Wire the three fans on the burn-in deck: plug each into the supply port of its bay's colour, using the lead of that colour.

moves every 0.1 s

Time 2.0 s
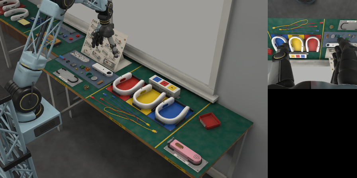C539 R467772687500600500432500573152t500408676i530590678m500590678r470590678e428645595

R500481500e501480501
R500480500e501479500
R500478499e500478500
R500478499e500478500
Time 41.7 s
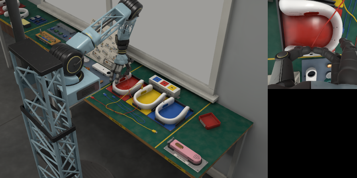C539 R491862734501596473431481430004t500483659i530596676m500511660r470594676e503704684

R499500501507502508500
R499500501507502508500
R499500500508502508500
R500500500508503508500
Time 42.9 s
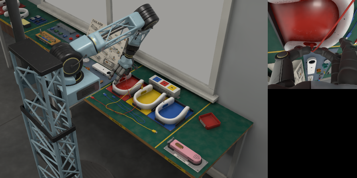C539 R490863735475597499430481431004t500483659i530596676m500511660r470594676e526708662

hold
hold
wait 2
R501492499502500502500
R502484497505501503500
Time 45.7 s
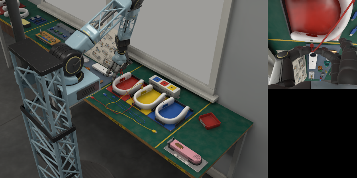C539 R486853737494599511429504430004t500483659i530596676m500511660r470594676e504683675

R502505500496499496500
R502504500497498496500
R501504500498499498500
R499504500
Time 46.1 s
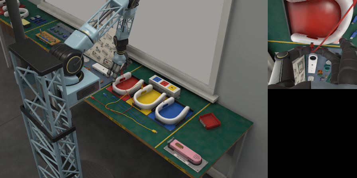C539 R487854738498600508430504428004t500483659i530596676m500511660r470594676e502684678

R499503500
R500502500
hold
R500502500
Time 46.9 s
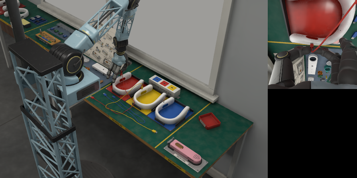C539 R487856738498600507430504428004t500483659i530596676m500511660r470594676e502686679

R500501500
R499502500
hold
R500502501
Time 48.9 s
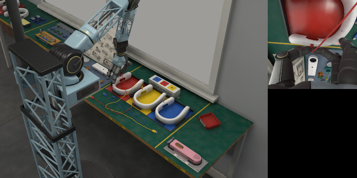C539 R487859738498600507430504428004t500483659i530595676m500511660r470594676e501688680

R499506500
R500506499
R500507499
R500508499
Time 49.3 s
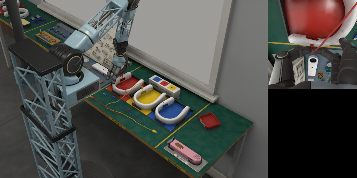C539 R486859738498600508430504428004t500484658i530595676m500511660r470594676e501688680

R500509499
R501509498
R501509498
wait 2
R501506499t500509495i500503499m500485492r500503498
R500504499t500502497i500514493m500495496r500515492
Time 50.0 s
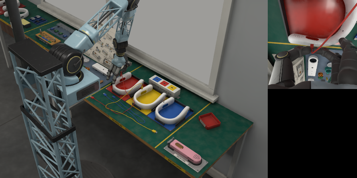C539 R486859738498600508430504428005t500484658i530595676m500512660r470595676e501688681

R500502500t500494500i500524486m500507499r500517490
R500498500t500491501i500521486m500511501r500522486
R500489500t500491502i500517487m500513502r500519487
R500478499t500495500i500505495m500507501
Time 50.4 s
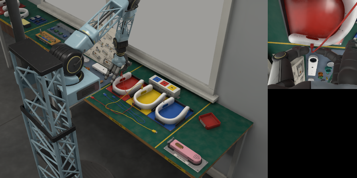C539 R486858739498600507430504428020t500477658i530618663m500521660r470618662e501687680

R501467495t500498500i500508493m500502500
R504462489499499499500i500504496
R509466476498498498500
R515475464497498497500
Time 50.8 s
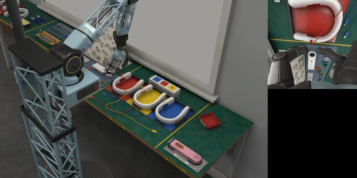C539 R488843733499600506431504427025t500475658i530624657m500523660r470624657e501674672

R518485456496498497500
R519492452496497496500
R520496451496497496500
R518497453495498496500
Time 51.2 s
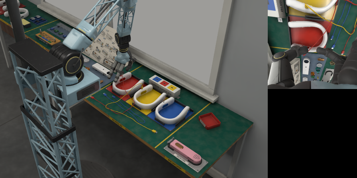C539 R497838713505600502435505424025t500475658i530625657m500523660r470624657e500663665

R519499452495498496500
R519500452496497496500
R519500452495497497500
R519500453495498497500
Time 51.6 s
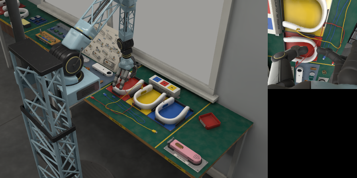C539 R505838692510599496438503422025t500475658i530625657m500523660r470624657e497658662

R520502452495498496500
R519503452495497496500
R518503454495497496500e491499507
R518503454496498496500e497501504
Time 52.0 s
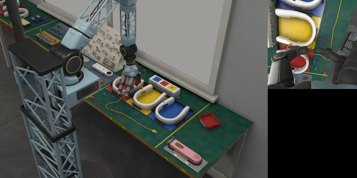C539 R513839671515598490441501419025t500475658i530625657m500523660r470624657e494656664

R518503454496498496500
R518504454495498497500
R519506453495498497500
R519507453495498496500
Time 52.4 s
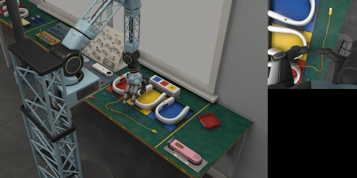C539 R521841651520597485444499417025t500475658i530625657m500523660r470624657e502658657

R519507453496497496500
R518509453496497497500
R518512454496498497500
R518515455495498496500
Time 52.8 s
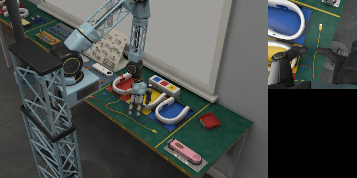C539 R530845630526594480447496415025t500475658i530625656m500523660r470624657e515664645

R517521458496498497500
R515528462496498497500
R511535473
R505537486
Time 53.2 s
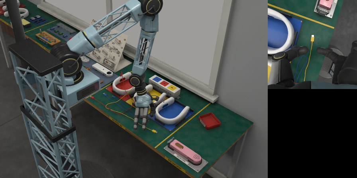C539 R536856614530592475450493414025t500475658i530625656m500523660r470624657e529678636

R502532495499500499500
R500524499
R500513501
hold
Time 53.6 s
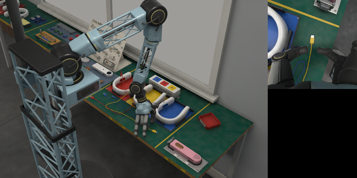C539 R537867613531592475450493414025t500475658i530625656m500523660r470624657e534689637

hold
hold
hold
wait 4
R500501499
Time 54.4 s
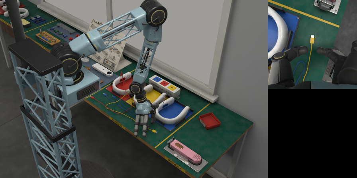C539 R537867613531592475449493414025t500475658i530625656m500523660r470624657e534689637

R501503499
R502504499500501500500
R502505499
R502505499500501500500
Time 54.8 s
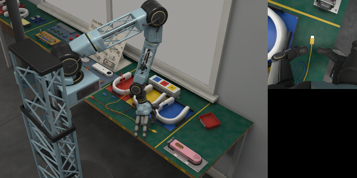C539 R537869612530592474449493414025t500475658i530625656m500523660r470624657e535691636

R502505499500502500500
R502505499
R502505499500501500500
R502505498
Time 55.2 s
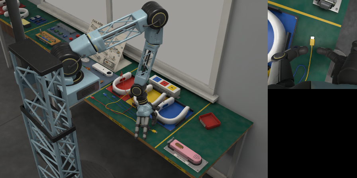C539 R538871612530592474447493416025t500475658i530625656m500523660r470624657e535693636

R502505498500501500500
R502505499
R502505499500501500500
R502505499
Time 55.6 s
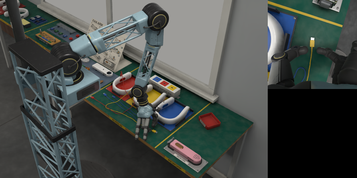C539 R539873611529592473446493416025t500475658i530625656m500523660r470624657e536695636

R502505499500501500500
R501505500
R500505500
R500504500
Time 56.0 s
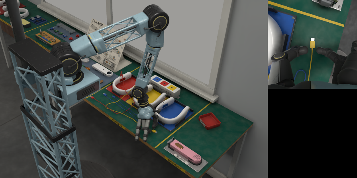C539 R539876611529592473445493417025t500475658i530625656m500523660r470624657e537698636

R500503500
R500503500
R500500500
hold
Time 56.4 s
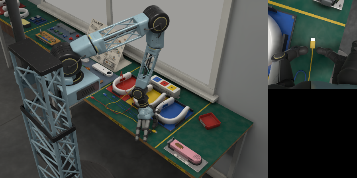C539 R540876611529592473445493417024t500475657i530625656m500523660r470624657e537698636

hold
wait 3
R499500500t500503500m500497500
Rt500505500m500495500
R499500499
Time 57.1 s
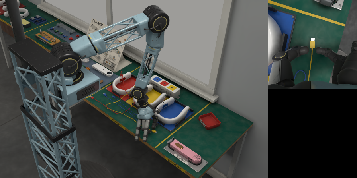C539 R539876611529592473445493417017t500479658i530625656m500519660r470624657e537698636

Rt500504500m500495500
Rt500503500m500495500
Rt500503500m500495500
Rt500503500m500495500
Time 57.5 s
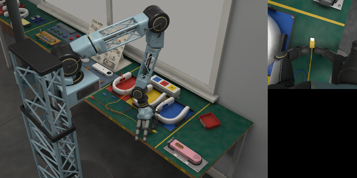C539 R539876611529592473445493417009t500481658i530625656m500514660r470624657e537698636

Rt500504500m500495500
Rt500500499m500499500
Rt500501498i500497503m500496497r500497502
Rt500502498i500493506m500495496r500493506
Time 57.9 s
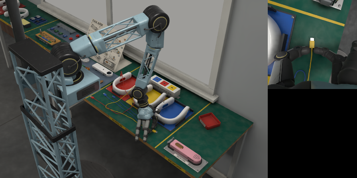C539 R539876611529592473445493417009t500481658i530624658m500513660r470622659e537698636

R500501500t500504498i500493506m500494497r500492506
Ri500492506r500492506
R500501500t500504499i500492506r500492506
Ri500492506r500492505
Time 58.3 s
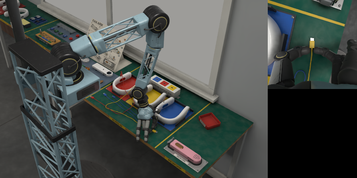C539 R539876611529592473445493417008t500482658i530614665m500513660r470613666e537698636

R500501500i500492505r500492505
Ri500492505r500492505
Ri500492505r500494504
Ri500492504r500494504
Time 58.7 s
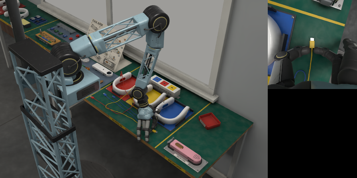C539 R539876611529592473445493417008t500482658i530604672m500514660r470604672e537698636

hold
hold
hold
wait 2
R500497500t500505498i500502500m500491495
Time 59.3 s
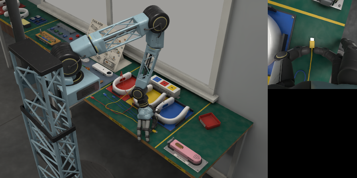C539 R539876611529592473445493417008t500482658i530600674m500513660r470601673e537698636

R500493500t500508496i500500501m500487492r500498501
R500491500i500497501m500487492r500497501
R500490500m500486492r500496502
R500484500t500509495i500497501r500496502
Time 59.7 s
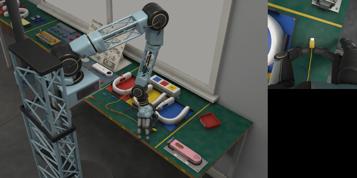C539 R539872611529592473445493417008t500482659i530597675m500513660r470598675e536695636

R500476500i500498501
R501466503499498501500
R503460508499497503500
R505467513498495504500e475463516
